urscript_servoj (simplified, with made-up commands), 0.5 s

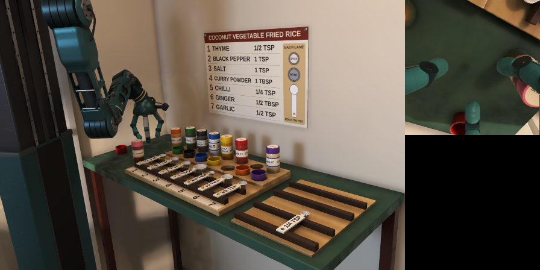R joints -100 10 109 -27 -89 -143, 67 389 86, 1 -1 -100, -57 -82 0, 62, tips 0 -39 152, 34 20 153, -34 20 152. Torso joints 776. Base. Camera 703 -850 479, -30 91 -28, 95 29 -7
servoj([-1.7400, 0.1688, 1.9094, -0.4790, -1.5487, -2.4876])
rq_move(148)
set_thumb([0.000, -0.039, 0.152])
set_index([0.034, 0.020, 0.153])
set_middle([-0.034, 0.020, 0.152])
set_torso([0.776])
set_base([0.000, 0.000, 0.0000])

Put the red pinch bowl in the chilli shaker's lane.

servoj([-1.9801, 0.2892, 1.6721, -0.3261, -1.3426, -2.6576])
rq_move(149)
set_index([0.034, 0.020, 0.152])
set_middle([-0.033, 0.020, 0.152])
set_base([0.000, 0.000, 0.0001])
